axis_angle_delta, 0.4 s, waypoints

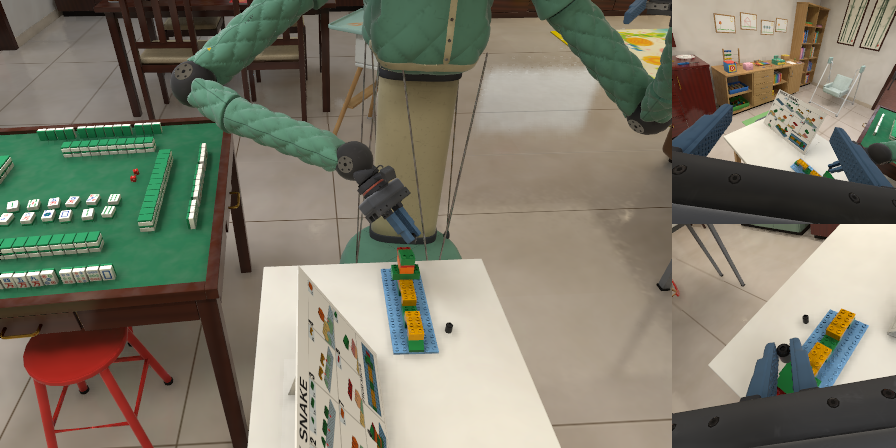R 720 -47 155, 49 65 -58, 80 -60 0, 15. L 658 345 602, 78 -61 -15, -63 -77 -11, 110. Camera 1581 -134 852, -78 -7 -62, -9 100 0

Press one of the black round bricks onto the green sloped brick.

right position: 1.1 -1.6 -2.5; rotation: -0.16 -0.42 -0.89 1.0; gripper: 0.0
left position: 0.0 0.0 0.0; rotation: 0.82 -0.21 0.54 0.1
